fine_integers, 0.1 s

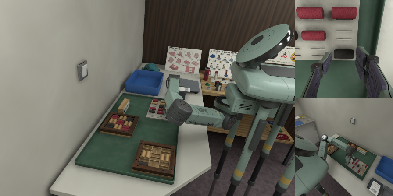R 530 -137 51, 0 0 -100, -100 1 0, 50. Base. Camera 515 989 741, 13 -88 -46, -98 -18 6
52987,-13720,5068,-22135,22270,-38,5046,0,0,0

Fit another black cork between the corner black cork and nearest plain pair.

52987,-13720,4668,-22143,22269,-61,3943,2,9,0
